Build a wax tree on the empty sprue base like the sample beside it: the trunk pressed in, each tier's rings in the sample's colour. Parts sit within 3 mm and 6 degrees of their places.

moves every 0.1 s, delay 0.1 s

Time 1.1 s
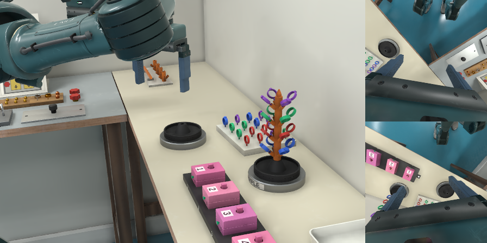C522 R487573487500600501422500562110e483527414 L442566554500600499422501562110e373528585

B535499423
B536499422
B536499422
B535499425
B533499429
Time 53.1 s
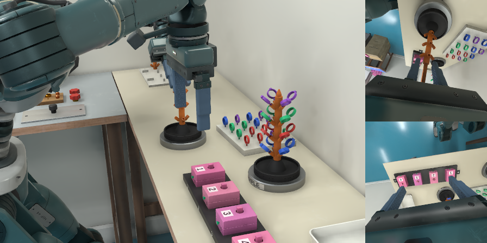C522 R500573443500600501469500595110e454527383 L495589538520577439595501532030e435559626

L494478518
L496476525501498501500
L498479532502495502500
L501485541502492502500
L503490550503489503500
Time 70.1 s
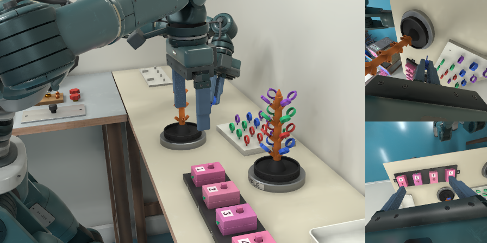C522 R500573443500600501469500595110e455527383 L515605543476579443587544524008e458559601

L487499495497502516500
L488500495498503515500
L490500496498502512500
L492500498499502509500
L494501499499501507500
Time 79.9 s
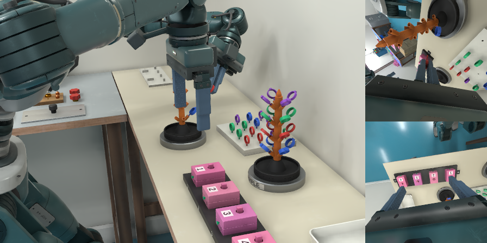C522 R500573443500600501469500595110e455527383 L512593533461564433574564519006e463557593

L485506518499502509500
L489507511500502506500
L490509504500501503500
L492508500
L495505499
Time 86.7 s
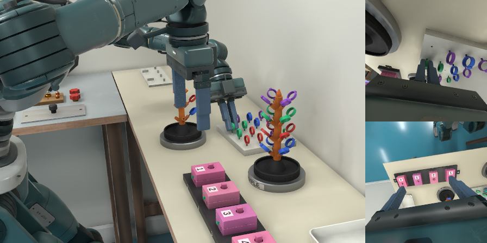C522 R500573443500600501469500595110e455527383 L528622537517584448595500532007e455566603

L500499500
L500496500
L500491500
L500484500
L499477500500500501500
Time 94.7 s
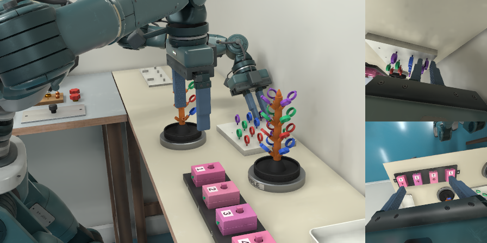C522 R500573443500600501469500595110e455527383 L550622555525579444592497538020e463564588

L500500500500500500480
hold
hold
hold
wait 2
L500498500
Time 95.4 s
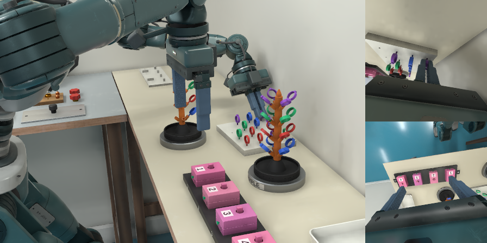C522 R500573443500600501469500595110e455527383 L550622556525579444592497538006e463564588

L500494500
L500488500
L500481500
L496477502499500501500
L490477506498501504500
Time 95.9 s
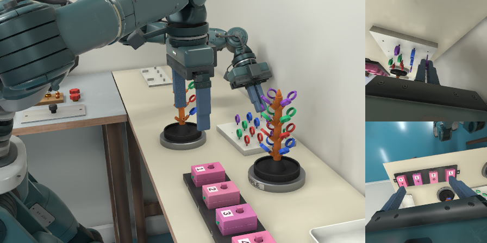C522 R500573443500600501469500595110e455527383 L550615555525579444592497538006e462562591

L482477510496501508500
L474473512494502512500
L467470511493503515500
L465470507493503516500
L466471501494503517500
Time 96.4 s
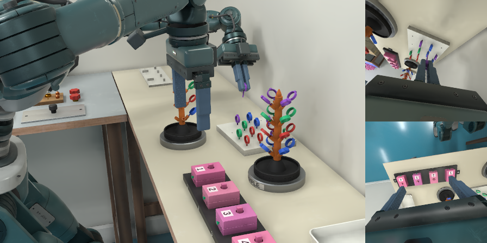C522 R500573443500600501469500595110e455527383 L537601560508577436592519535006e458557601

L467473496494504517500
L469473492495504517500
L471474488495504517500
L472475482495504517500
L473477477496504517500
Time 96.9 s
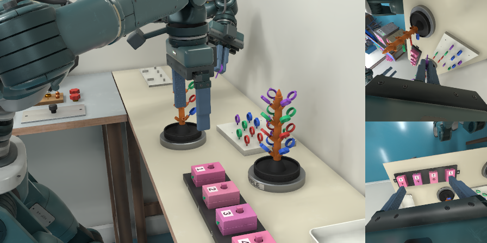C522 R500573443500600501469500595110e455527383 L520586556481567429583550525006e456553606

L475479474497504516500
L478483472497504514500
L482489474498503512500
L485496480499502509500
L487501487499501506500
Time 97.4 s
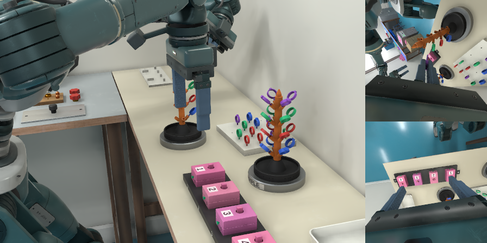C522 R500573443500600501469500595110e455527383 L509577542460556427568571517006e458552602

L489506493
L492507498
L496505500
L499502500
hold
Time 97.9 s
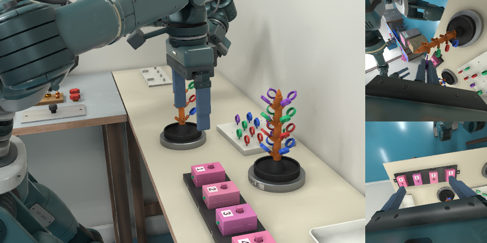C522 R500573443500600501469500595110e455527383 L504579539458554427566573516006e457555604

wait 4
L499502500500501500500
L497503500501502500500
L496504499
L496504499
L496505499
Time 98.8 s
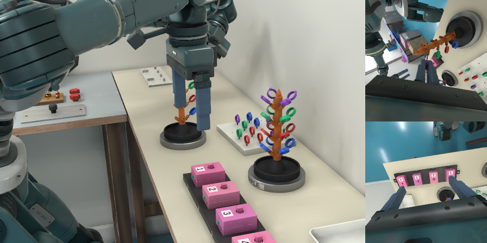C522 R500573443500600501469500595110e455527383 L503580539457554428566573516006e457556604

L496504499
L497503500
L498502500
L499502500
hold
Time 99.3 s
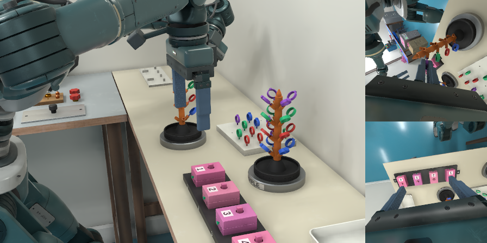C522 R500573443500600501469500595110e455527383 L501582538457554428566573516006e456557605

hold
hold
hold
L500500500500500500510
hold
hold
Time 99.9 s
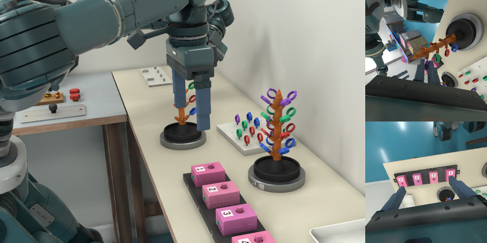C522 R500573443500600501469500595110e455527383 L501582539457554428566573516013e456557605

hold
L501498500
L504496501
L508491502
L513486502
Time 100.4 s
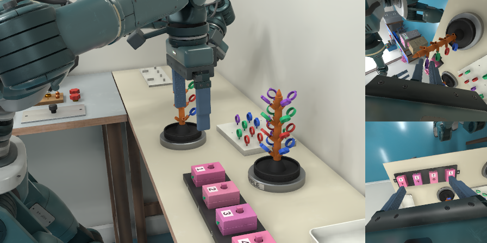C522 R500573443500600501469500595110e455527383 L503581539457554428566573516016e456557605

L514487506501500499500
L510492513502500497500
L503499524504500495500
L498505537506500492500
L495509546508500490500
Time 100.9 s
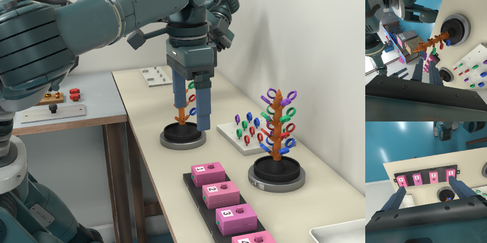C522 R500573443500600501469500595110e455527383 L507577547460560431570569519016e458552604

L492512550508500489500
L490514551508500489500
L490515551509500490500
L490515550509500490500
L490515549509501490500
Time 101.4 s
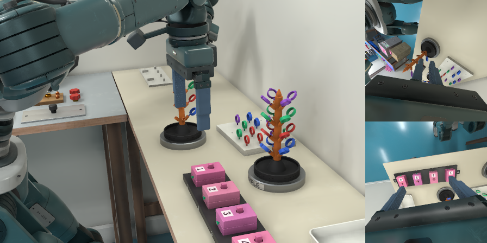C522 R500573443500600501469499595110e455527383 L501584574474577442582550529016e444550620

L489515548509501491500
L490514545508501491500
L491512539507501492500
L492510531506500494500
L495508523505500495500
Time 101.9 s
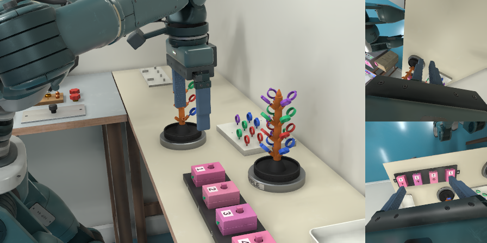C522 R500573443500600501469499595110e455527383 L495592598487588455589531534016e429549631

L497505515504500497500
L498502508502501498500
hold
hold
hold
R500498500 L500498500
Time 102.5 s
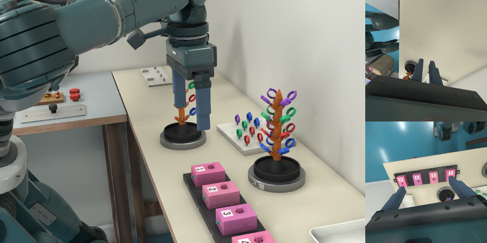C522 R500573443500600501469500595110e455527383 L494593604491591459591525534016e425549633

R500492500e500493500 L500493500e500493500
R500485500e500485500 L500485500e500485500
R500478500e500479500 L500478500e500480500
R500475500e500476501 L500475500e501478500
R500476500e500477500 L500476500e501478500
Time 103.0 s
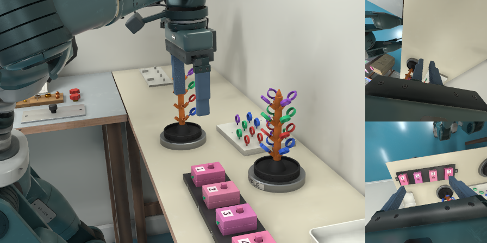C522 R500565443500600501469500595110e454521383 L494586604491591459591525534016e425544633

R500478500e500479500 L500478500e500479500
R500480500e500479500 L500480500e500479500
R500480500e500479500 L500480500e500479500
R500480500e500479500 L500480500e500479500
R500482500e500481500 L500482500e500480500
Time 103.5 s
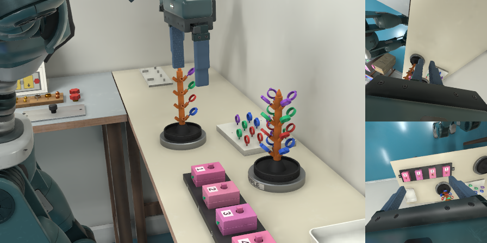C522 R500553443500600500469500595110e454508383 L494573604491591459591525534016e425532633

R500487500e501485499 L500488500e500483500
L500495500
hold
hold
hold
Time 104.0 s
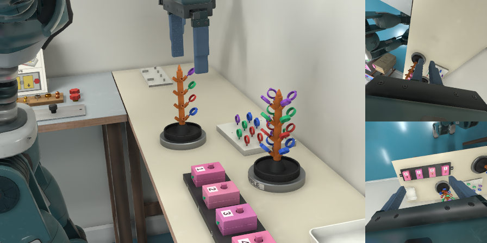C522 R500549443500600501469499595110e455503383 L494570604490591459591525534016e425525633

hold
L500499500
B500498500
B500494500
B501490499
B501486499
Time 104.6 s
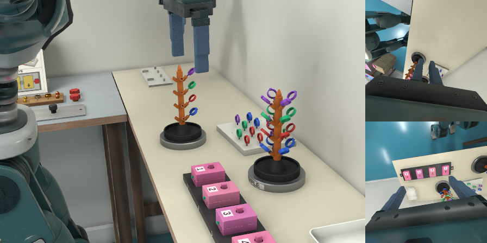C522 R500549442500600500469500595110e455502382 L494569603491591459591525534016e425525632

B501482499
B501479499
B502476498
B502473498
B502471498
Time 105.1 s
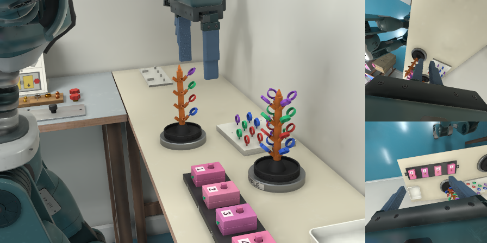C522 R504549432500600500470500595110e458502372 L498569593490591459591525534016e429525622

B502469497
B503466497
B503464497
B503463498
B502463497
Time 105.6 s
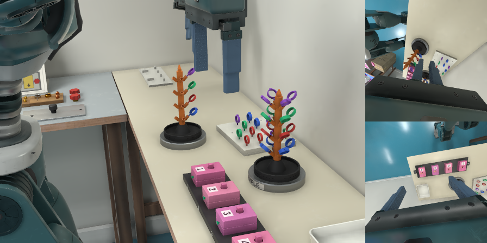C522 R510549414500600500471500596110e463502355 L506569575490591459591525533016e437525606

B502462497
B503462497
B503463498
B503464497
B502464497
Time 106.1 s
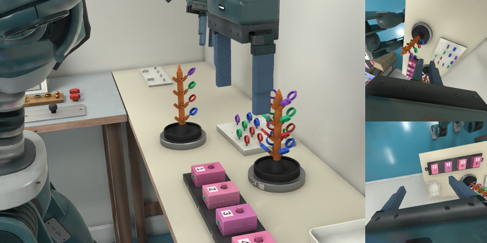C522 R517549393500600501472499596110e470502335 L514569555489591459591525532016e446525586

B502466497
B502468498
B502470498
B502473498
B502476498
